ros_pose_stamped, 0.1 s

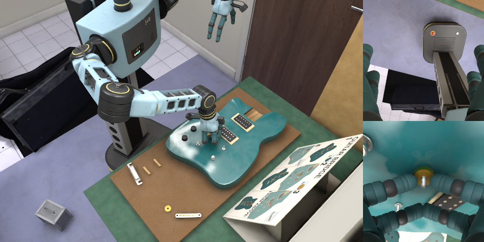R 512 -107 64, 24 6 -97, -24 97 0, 10, tips 19 -13 109, 19 14 109, -19 5 108, -19 -6 107. L 350 217 300, 0 0 -100, 0 -100 0, 112, tips 19 66 131, 19 -66 131, -19 -66 131, -19 66 131. Base. Camera 765 -708 1016, -34 50 -80, 85 53 -3
right_pose: {position: {x: 0.5123, y: -0.1075, z: 0.0644}, orientation: {x: -0.117, y: 0.985, z: 0.017, w: 0.125}}
right_gripper: {position: 0.0105}
right_thumb: {thumb_x: 0.0186, thumb_y: -0.0131, thumb_z: 0.1091}
right_index: {index_x: 0.0186, index_y: 0.0136, index_z: 0.1090}
right_middle: {middle_x: -0.0186, middle_y: 0.0046, middle_z: 0.1076}
right_ring: {ring_x: -0.0186, ring_y: -0.0061, ring_z: 0.1074}
left_pose: {position: {x: 0.3502, y: 0.2172, z: 0.2997}, orientation: {x: 1.000, y: 0.000, z: -0.001, w: 0.001}}
left_gripper: {position: 0.1117}
left_thumb: {thumb_x: 0.0186, thumb_y: 0.0661, thumb_z: 0.1310}
left_index: {index_x: 0.0186, index_y: -0.0661, index_z: 0.1310}
left_middle: {middle_x: -0.0186, middle_y: -0.0661, middle_z: 0.1310}
left_ring: {ring_x: -0.0186, ring_y: 0.0661, ring_z: 0.1310}
base: {forward: 0.0000, left: 0.0000, turn_left: 0.000}

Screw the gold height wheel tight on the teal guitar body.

right_pose: {position: {x: 0.5128, y: -0.1136, z: 0.0639}, orientation: {x: 0.033, y: 0.991, z: -0.005, w: 0.131}}
right_gripper: {position: 0.0000}
right_thumb: {thumb_x: 0.0186, thumb_y: -0.0052, thumb_z: 0.1040}
right_index: {index_x: 0.0186, index_y: 0.0019, index_z: 0.1008}
right_middle: {middle_x: -0.0186, middle_y: -0.0040, middle_z: 0.1010}
right_ring: {ring_x: -0.0186, ring_y: 0.0020, ring_z: 0.1009}
left_pose: {position: {x: 0.3499, y: 0.2169, z: 0.2999}, orientation: {x: 1.000, y: 0.001, z: -0.001, w: 0.001}}
base: {forward: -0.0001, left: 0.0001, turn_left: 0.000}
